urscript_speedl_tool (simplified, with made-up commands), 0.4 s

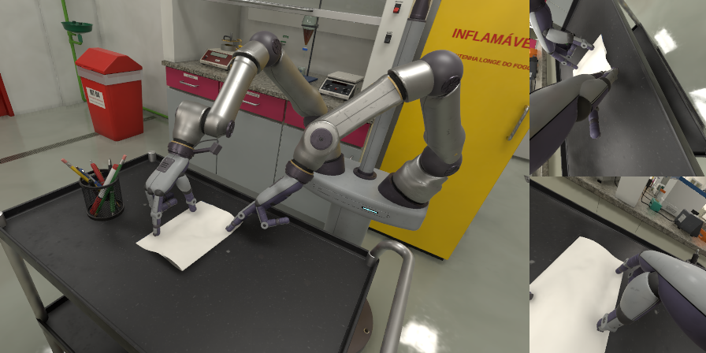R -170 477 564, 15 98 -9, -60 2 -80, 62, tips 19 -5 137, 28 111 138, 6 36 99, -11 31 88. L 87 469 523, 21 89 -39, 93 -30 -18, 35, tips 61 -114 82, 34 -161 103, 6 -171 109, -10 -25 88. Camera 1340, 6 51 86, 99 -11 0

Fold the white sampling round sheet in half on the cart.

right: speedl(in_tool([-0.001, 0.002, 0.002, 0.00, 0.00, 0.00]), a=5)
right: rq_move(106)
right: set_thumb([0.000, 0.000, 0.000])
right: set_index([0.000, 0.000, 0.000])
right: set_middle([0.000, 0.000, 0.000])
right: set_ring([0.000, 0.000, 0.000])
left: speedl(in_tool([0.000, 0.000, 0.000, 0.00, 0.00, 0.00]), a=5)
left: rq_move(173)
left: set_thumb([0.000, 0.000, 0.000])
left: set_index([0.000, 0.000, 0.000])
left: set_middle([0.000, 0.000, 0.000])
left: set_ring([0.000, 0.000, 0.000])
